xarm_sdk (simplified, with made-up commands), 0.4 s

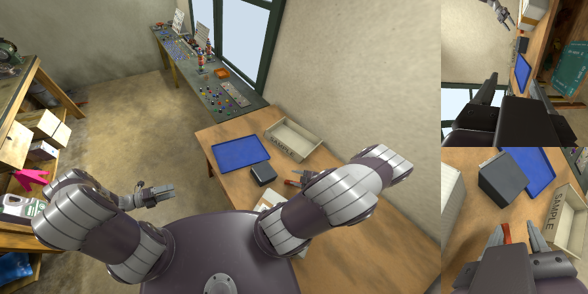R 314 -452 132, 60 24 -76, 79 -30 53, 52. L 304 185 182, 23 -96 -18, -4 17 -98, 70. Base. Camera 15 -10 876, 60 -8 -80, -13 -99 0
right.set_servo_cartesian([314.1, -451.9, 131.7, 145.1, -21.9, 84.0])
right.set_gripper_position(473)
left.set_servo_cartesian([303.6, 185.4, 181.7, -100.1, -0.1, -166.2])
left.set_gripper_position(631)
base.move(0.0, 0.0, 0.0)

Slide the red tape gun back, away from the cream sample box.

right.set_servo_cartesian([270.1, -543.7, 92.9, 145.3, -21.4, 83.6])
left.set_servo_cartesian([303.5, 185.0, 181.8, -100.1, -0.1, -166.2])
base.move(0.1, 0.0, 0.0)
